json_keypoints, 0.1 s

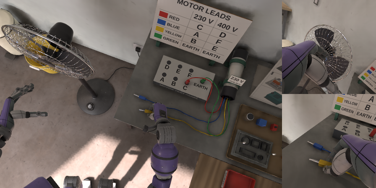R 536 -333 26, 8 37 -93, 98 -18 1, 3, tips 15 33 124, 16 57 125, 7 44 72, -10 40 64. L 491 79 349, 49 -72 -49, -81 -58 4, 96, tips 15 12 123, 21 -106 124, 4 -106 125, -13 -107 122. Base. Camera 352 -292 1132, 24 1 -97, 8 -100 1
{"right": {"points": [526.4, -376.7, 137.8, 524.4, -330.8, 26.4, 546.7, -335.0, 26.6], "thumb": [15.3, 32.8, 124.3], "index": [15.8, 57.2, 125.4], "middle": [6.6, 43.7, 72.2], "ring": [-10.0, 40.1, 64.0]}, "left": {"points": [431.6, 165.2, 408.2, 443.8, 45.1, 351.7, 537.9, 112.9, 347.1], "thumb": [15.0, 12.0, 123.1], "index": [21.1, -105.6, 124.2], "middle": [4.0, -106.2, 125.3], "ring": [-12.6, -106.9, 121.5]}, "base": [0.0, 0.0, 0.000]}

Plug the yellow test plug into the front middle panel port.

{"right": {"points": [528.6, -366.1, 170.3, 530.0, -334.1, 54.3, 549.8, -336.6, 55.5], "thumb": [16.3, 43.8, 121.3], "index": [17.8, 46.3, 121.3], "middle": [6.6, 43.7, 69.2], "ring": [-10.0, 40.1, 61.0]}, "left": {"points": [431.3, 165.5, 408.4, 443.5, 45.3, 352.0, 537.6, 113.1, 347.4]}, "base": [-0.1, 0.0, 0.000]}
